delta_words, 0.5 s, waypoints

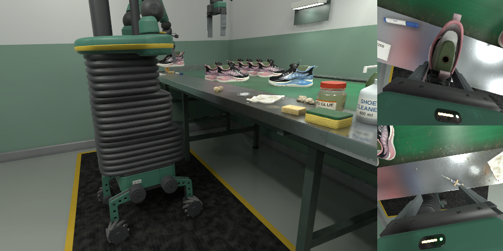R 145 -77 1311, 0 100 0, 44 0 -90, 110. L -129 68 1955, 13 99 7, 43 1 -90, 69. Base. Camera 989, -1 30 95, 100 4 0

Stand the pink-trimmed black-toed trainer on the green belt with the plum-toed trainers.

R left 2 up 1 tipaway 0 L left 2 up 2 tipaway 0 close 10 B601491539
